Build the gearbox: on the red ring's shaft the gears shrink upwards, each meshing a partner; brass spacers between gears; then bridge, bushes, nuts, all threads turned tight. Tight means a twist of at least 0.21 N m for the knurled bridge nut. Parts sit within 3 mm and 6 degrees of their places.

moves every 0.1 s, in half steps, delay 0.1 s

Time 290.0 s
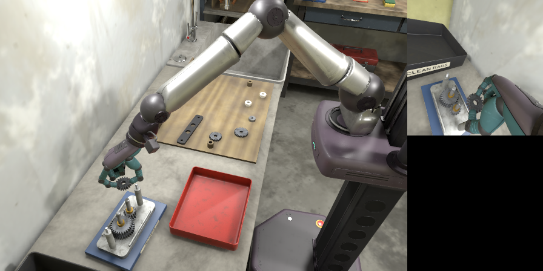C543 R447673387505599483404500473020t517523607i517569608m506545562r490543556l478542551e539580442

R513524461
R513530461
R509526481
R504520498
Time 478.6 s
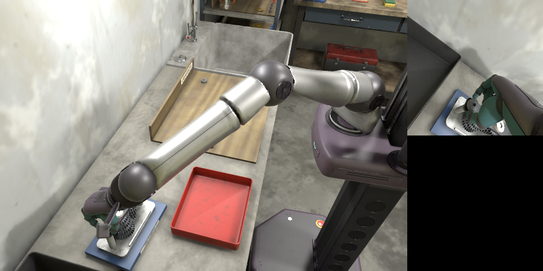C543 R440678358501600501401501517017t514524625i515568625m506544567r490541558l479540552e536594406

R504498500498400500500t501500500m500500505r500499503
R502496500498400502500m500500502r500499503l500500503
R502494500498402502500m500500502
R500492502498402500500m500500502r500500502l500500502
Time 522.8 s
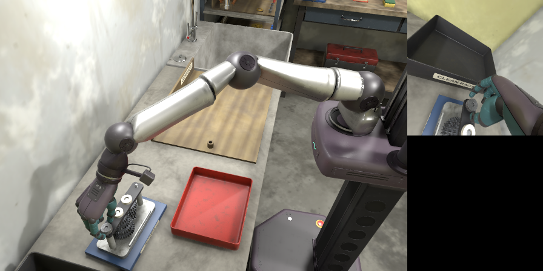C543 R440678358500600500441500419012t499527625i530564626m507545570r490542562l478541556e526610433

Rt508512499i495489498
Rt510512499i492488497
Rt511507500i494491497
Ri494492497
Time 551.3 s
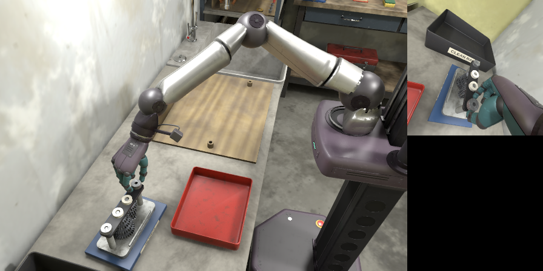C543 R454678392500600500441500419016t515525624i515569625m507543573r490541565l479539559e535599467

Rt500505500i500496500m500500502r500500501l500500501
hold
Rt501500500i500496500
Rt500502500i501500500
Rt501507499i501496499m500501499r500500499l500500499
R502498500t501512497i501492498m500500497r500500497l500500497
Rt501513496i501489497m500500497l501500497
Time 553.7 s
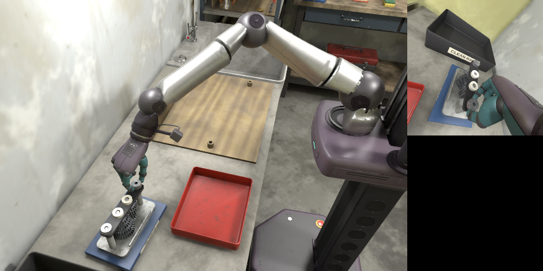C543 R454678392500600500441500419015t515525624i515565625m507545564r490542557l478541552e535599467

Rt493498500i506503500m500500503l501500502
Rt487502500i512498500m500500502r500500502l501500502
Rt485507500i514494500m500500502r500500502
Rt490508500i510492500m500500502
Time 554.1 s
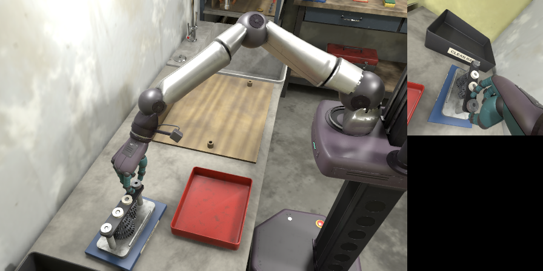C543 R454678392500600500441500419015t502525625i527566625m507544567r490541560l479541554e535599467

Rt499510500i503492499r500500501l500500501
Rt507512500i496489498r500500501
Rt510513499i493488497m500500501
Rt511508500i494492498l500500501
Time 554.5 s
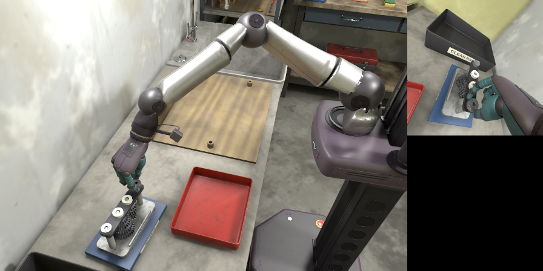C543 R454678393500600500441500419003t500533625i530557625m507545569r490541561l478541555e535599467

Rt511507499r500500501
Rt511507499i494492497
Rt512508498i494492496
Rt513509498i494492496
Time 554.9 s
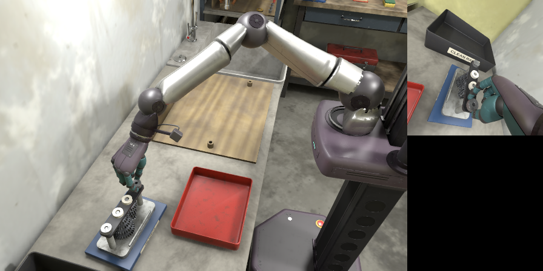C543 R454678392500600500441500419008t503530625i526559625m507545569r490541562l478541556e535599467

Rt513511497i494492496
Rt513512497i494491496m500500501
Rt512513496i495490496
Ri497489496
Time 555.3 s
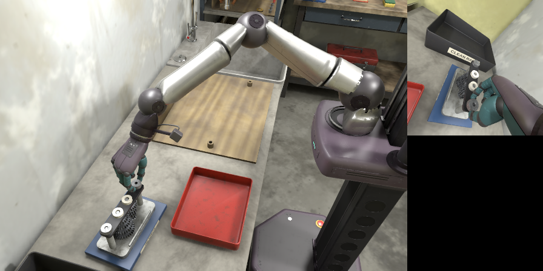C543 R454678392500600500441500419013t512527625i518563625m507545570r490541562l478541556e535599467

Rt503500500i497502500
Rt501497500i499504500
Rt500496500i500505500
Rt496498500i504503500
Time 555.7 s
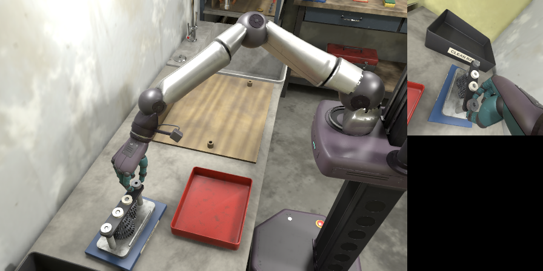C543 R454678392500600500441500419018t514523625i515567625m507545570r490541562l478541556e535599467

Rt490501500i510500500
Rt486506500i514495500
Rt487508499i513492500
Rt495509499i506492499
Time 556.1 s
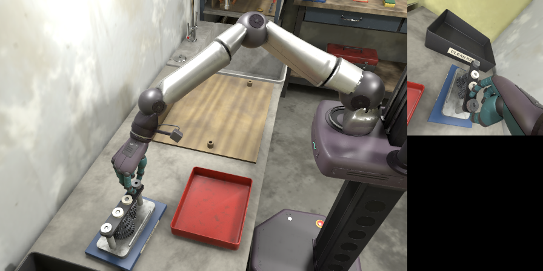C543 R454678392500600500441500419012t500527625i530564625m507545570r490541562l478541556e535599467

Rt503510499i498490498
Rt509512499i493488497
Rt512509500i494491498
Ri495492498
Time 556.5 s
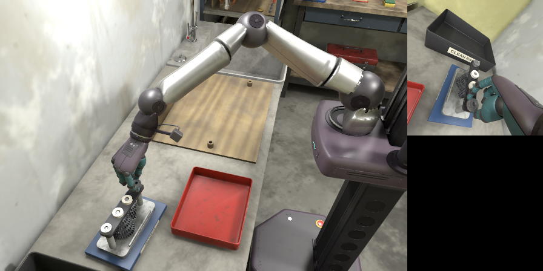C543 R454678392500600500441500419003t500533625i529557625m507545570r490541562l478541556e535599467

Rt511508499i494493497
Rt511508498
Rt512509498i493492496
Rt512510497i493492496
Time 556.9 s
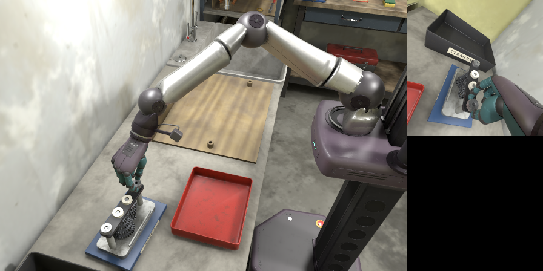C543 R454678392500600500441500419008t504529625i525560625m507545570r490541562l478541556e535599467

Rt513511497i494492496
Rt512512496i495490496
Rt511513496
Rt505500500i497501500
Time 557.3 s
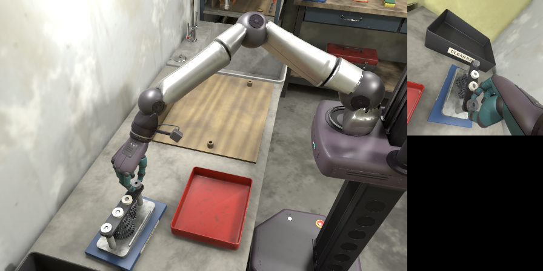C543 R454678392500600500441500419013t512526625i517563625m507545570r490541562l478541556e535599467

Rt502498500i498504500
Rt501496500i499505500
Rt499497500i502504500
Rt493500500i508501500
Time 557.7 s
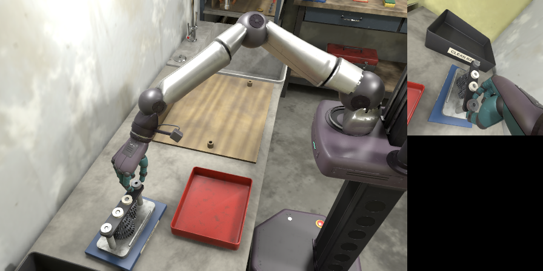C543 R454678392500600500441500419019t514522625i516568625m507545570r490541562l478541556e535599467

Rt487504500i513496500
Rt485508500i513493500
Rt490509500i508492500
Rt500510500i501491499
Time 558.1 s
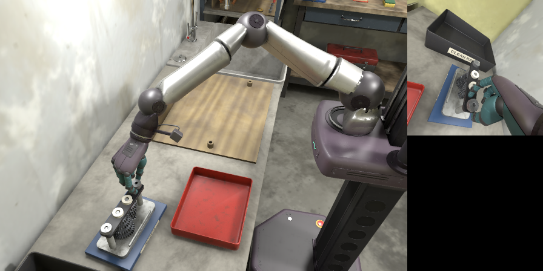C543 R454678392500600500441500419010t498529625i531562625m507545570r490541562l478541556e535599467

Rt508512499i495489497
Rt511512498i493488496
Rt511508499i494492497
Rt511507499
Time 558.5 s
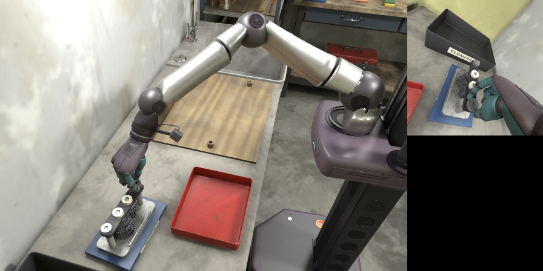C543 R454678392500600500441500419003t500533624i529557624m507545570r490541562l478541556e535599467

Rt512507499i494493497
Rt512508498i494493496
Rt513509498i493492496
Rt513511497i494492496
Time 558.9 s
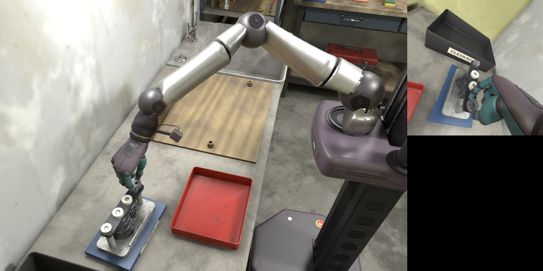C543 R454678392500600500441500419009t505529625i524561625m507545570r490541562l478541556e535599467

Rt512512497i494491497
Rt512513497
Ri497489496
Rt503499500i498502500
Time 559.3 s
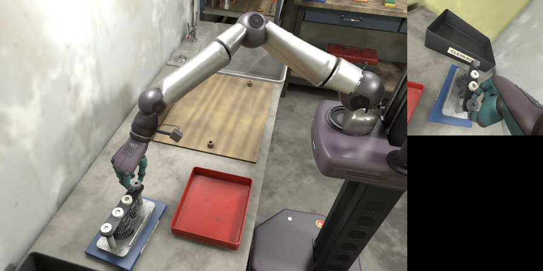C543 R453678392500600500441500419013t514526625i516564625m507545570r490541562l478541556e535599467

Rt501496499i499505500
Rt500496499i501505500
Rt495498500i505503500
Rt489502500i511498500
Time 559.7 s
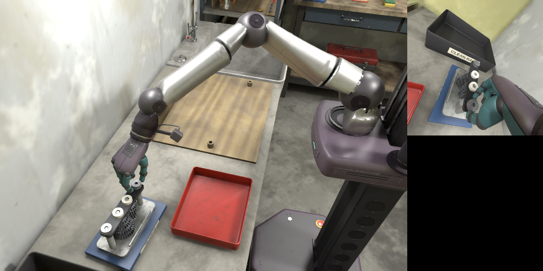C543 R454678392500600500441500419020t513522625i517569625m507545570r490541562l478541556e535599467

Rt485507500i514494500
Rt488508500i512492500
Rt496509500i504492499
Rt505511499i496490498
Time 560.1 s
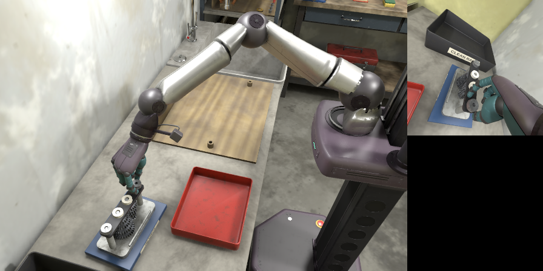C543 R454678392500600500441500419008t498530625i532561625m507545570r490541562l478541556e535599467

Rt510513499i492488497
Rt512508500
Ri495492497
Rt511508499i495492497
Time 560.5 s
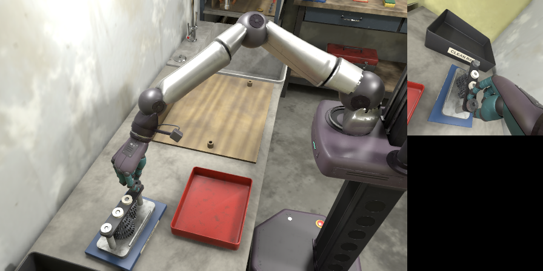C543 R454678392500600500441500419005t502532625i528558625m507545570r490541562l478541556e535599467

Rt511509498i494492496
Rt512509497i494492496
Rt513510497i494492496
Rt513511497i494491496
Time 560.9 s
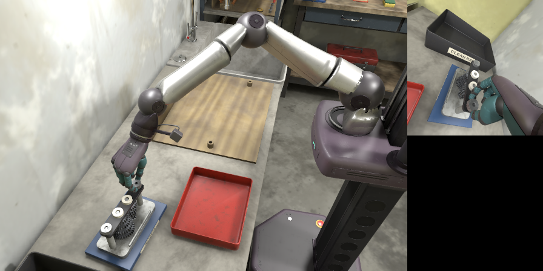C543 R454678392500600500441500419010t506528625i523561625m507545570r490541562l478541556e535599467

Rt512512496i495490496
Rt510513496i496489496
Rt505500500i497502500
Rt503498500i499504500
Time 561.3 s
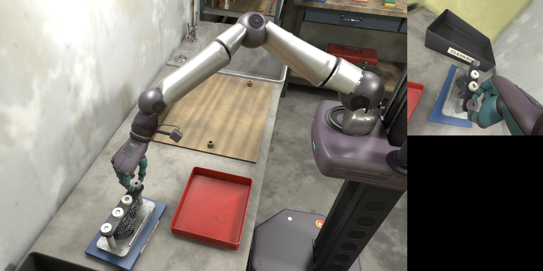C543 R454678392500600500441500419014t514526625i515564625m507545570r490541562l478541556e535599467

Rt501496500i500505500
Rt497498500i503503500
Rt491500500i509500500
Rt486505500i514496500
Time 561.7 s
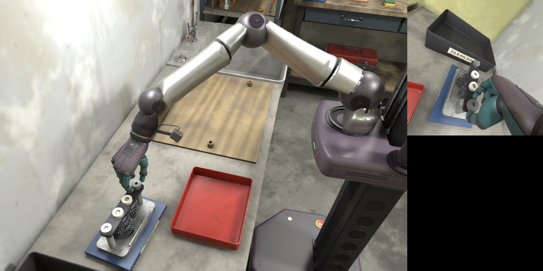C543 R454678392500600500441500419019t511523625i520568625m507545570r490541562l478541556e535599467

Rt486508500i513493500
Rt493509500i507492500
Rt502510499i499491498
Rt509512499i494488497
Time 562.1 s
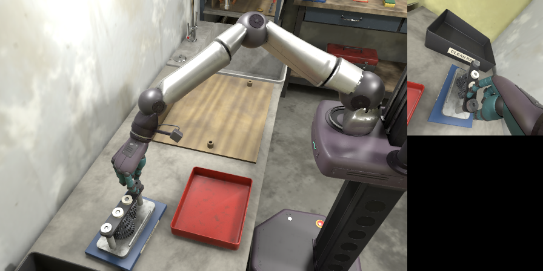C543 R454678392500600500441500419005t499532625i531559624m507545570r490541562l478541556e535599467

Rt510512499i493488497
Rt511508500i494492498
Rt511508499
Rt512508498i494493496
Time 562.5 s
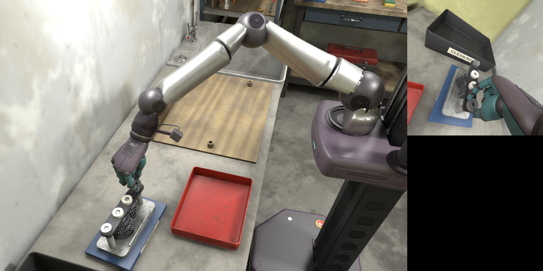C543 R454678392500600500441500419005t501531625i528558625m507545570r490541562l478541556e535599467

Rt513509498i494493496
Rt513510497i493492496
Rt513511497i494492496
Rt512512496i494490496
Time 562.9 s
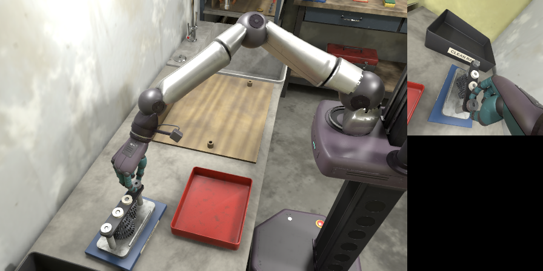C543 R454678392500600500441500419012t508527625i521562625m507545570r490541562l478541556e535599467

Rt511514496
Ri498489497
Rt502499499i498503500
Rt500496500i499506500
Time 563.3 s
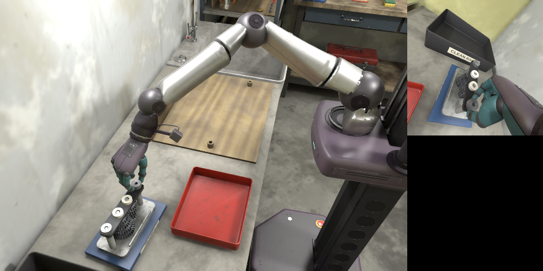C543 R454678392500600500441500419014t515526625i515564625m507545570r490541562l478541556e535599467

Rt499496500i501505500
Rt494499500i507502500
Rt487503500i512497500
Rt485507500i514493500
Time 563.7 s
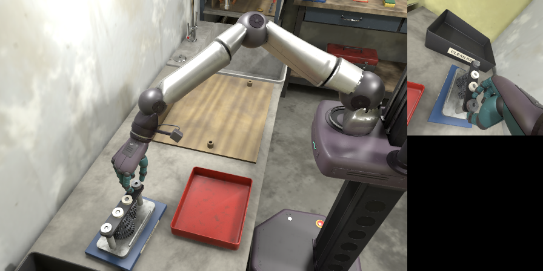C543 R454678392500600500441500419018t508523625i523568625m507545570r490541562l478541556e535599467

Rt490508500i510492500
Rt498509500i502492499
Rt506511499i495489497
Rt510513499i493488497
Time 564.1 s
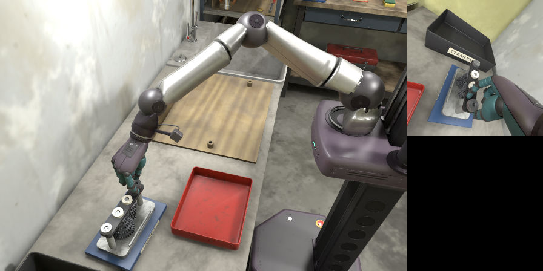C543 R454678392500600500441500419004t499532625i530557624m507545570r490541562l478541556e535599467

Rt512508500i495492498
Rt511507499i495492497
Rt511508499i494493497
Rt511509498
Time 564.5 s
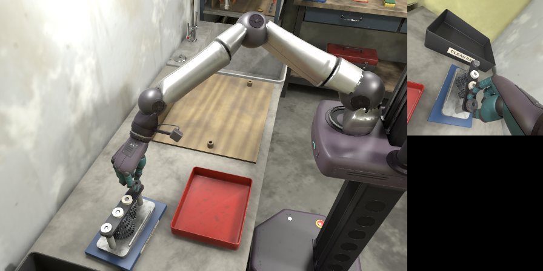C543 R454678392500600500441500419006t502531625i527558625m507545570r490541562l478541556e535599467

Rt512509497i493492496
Rt513510497i494492496
Rt513511497i494491496
Ri495490496
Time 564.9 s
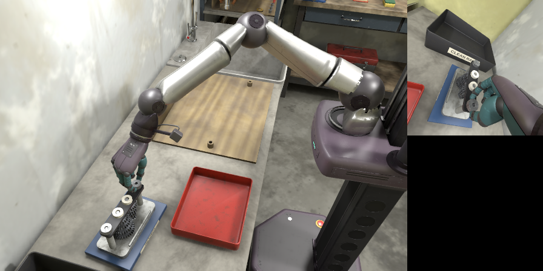C543 R454678392500600500441500419012t509527625i520562625m507545570r490541562l478541556e535599467

Rt510514496
Rt504500499i497502500
Rt502497499i499505500
Rt501496500i500505500
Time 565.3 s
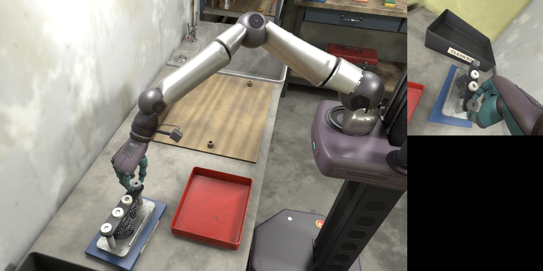C543 R454678392500600500441500419016t514525624i515566625m507545570r490541562l478541556e535599467

Rt496498500i504503500
Rt490501500i510499500
Rt485506500i514495500
Rt487508500i513493500
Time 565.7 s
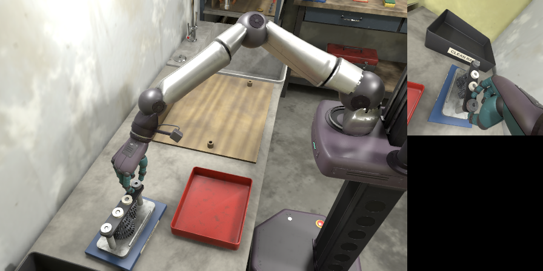C543 R454678392500600500441500419016t504524625i526567625m507545570r490541562l478541556e535599467

Rt494509500i505492500
Rt504511500i498490499
Rt509512499i493488497
Rt512509500i494491497
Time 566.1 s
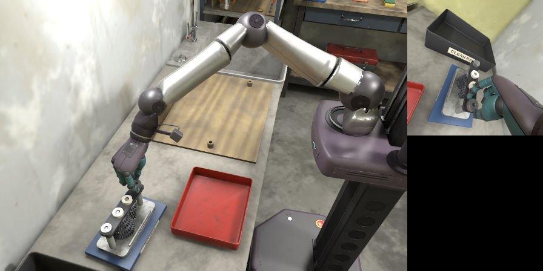C543 R454678392500600500441500419003t500533625i530557625m507545570r490541562l478541556e535599467

hold
Rt511507499i495492497
Rt512508498i494492496
Rt512508498i493492496
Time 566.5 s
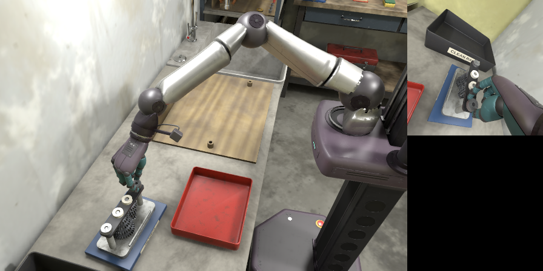C543 R454678392500600500441500419006t502531625i527559625m507545570r490541562l478541556e535599467

Rt513510497i493492496
Rt513511497i494491496
Rt512512496i495490496
Rt511513496
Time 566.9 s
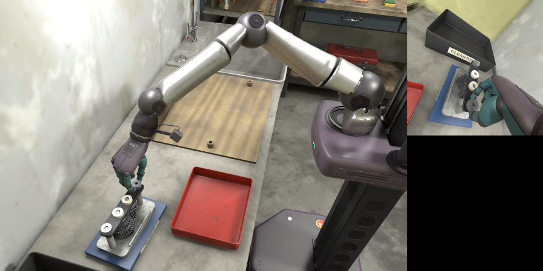C543 R454678392500600500441500419012t510527625i518563625m507545570r490541562l478541556e535599467

Rt505500500i497501500
Rt502498500i498503500
Rt501496500i499505500
Rt499497500i502504500
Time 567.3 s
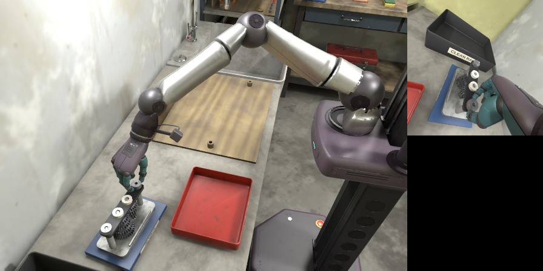C543 R454678392500600500441500419017t514524625i515567625m507545570r490541562l478541556e535599467

Rt493500500i508501500
Rt487504500i513496500
Rt485508500i514493500
Rt490509500i508492500
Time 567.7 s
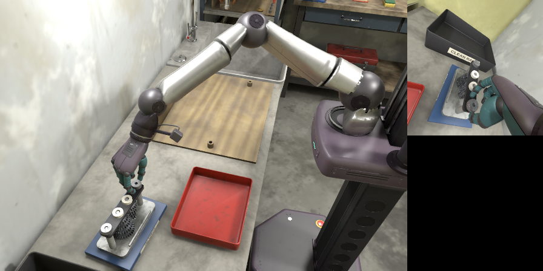C543 R454678392500600500441500419014t501526625i529565625m507545570r490541562l478541556e535599467

Rt500510500i501491499
Rt508512499i494489497
Rt511513498i493488496
Rt511508499i494492497
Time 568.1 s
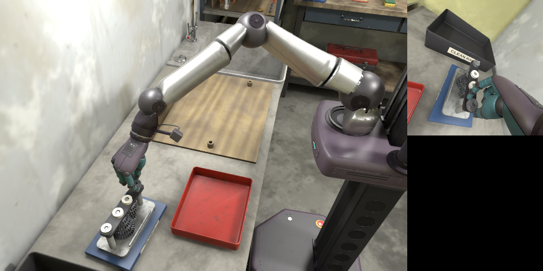C543 R454678392500600500441500419002t500534625i529557624m507545570r490541562l478541556e535599467

Rt511506499
Ri494493497
Rt512508498i494493496
Rt513509498i494492496
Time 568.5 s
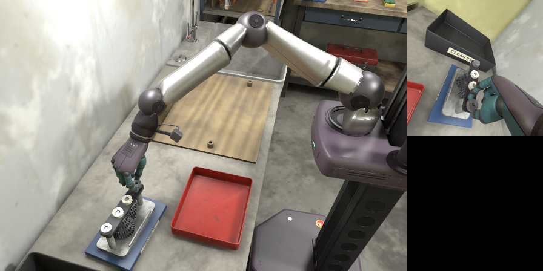C543 R454678392500600500441500419008t503530625i525560625m507545570r490541562l478541556e535599467

Rt513510497i494492496
Rt512512497i494491497
Rt511513496
Rt510514496i498489496
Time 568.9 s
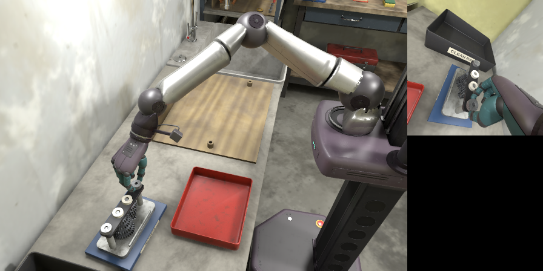C543 R454678392500600500441500419013t511527625i517563625m507545570r490541562l478541556e535599467

Rt504499500i498502500
Rt502496500i499505500
Rt500496500i500505500
Rt495498500i505503500
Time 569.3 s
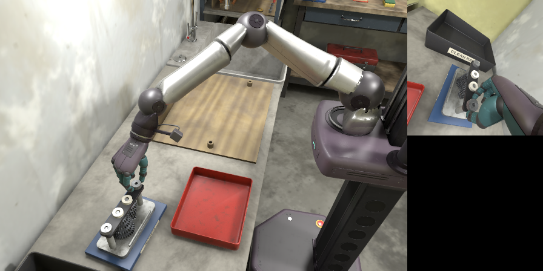C543 R454678392500600500441500419018t514523625i516568625m507545570r490541562l478541556e535599467

Rt489502500i511498500
Rt485506500i514494500
Rt487508500i511492500
Rt496509499i504492499
